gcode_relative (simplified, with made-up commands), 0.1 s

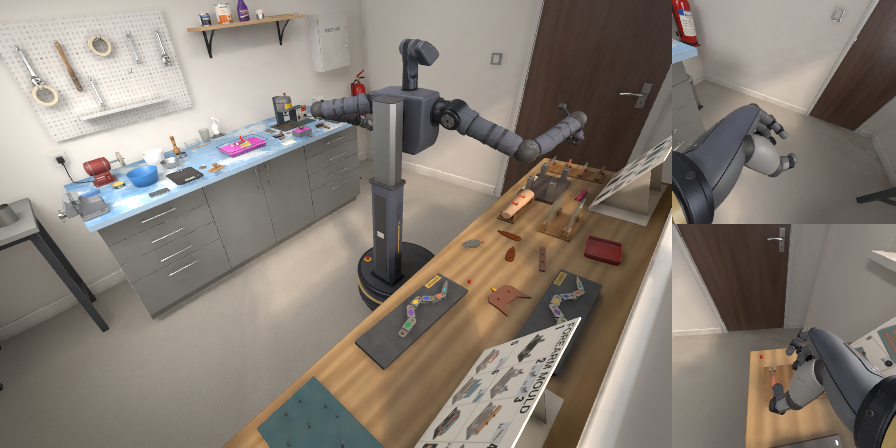R 563 -541 155, 22 49 -84, 91 -42 0, 33, tips 16 14 111, 16 80 113, 6 43 74, -10 40 66, -21 39 60. L 358 459 101, 39 -68 -61, -86 -50 1, 15, tips 15 -26 124, 15 -68 126, 7 -43 74, -10 -40 66, -21 -39 60. Base. Camera -1265 -950 824, 53 64 -56, 73 -68 -9

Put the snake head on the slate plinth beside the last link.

T1 G91 G1 X14.7 Y4.9 Z-13.3 A-2.3 B0.7 C-0.3 S19.1
T1 M100 (thumb) -0.3 3.7 -1.0
T1 M100 (index) -0.2 -4.1 -0.5
T2 G91 G1 X0.0 Y0.0 Z0.0 A0.0 B0.0 C0.0 S15.2
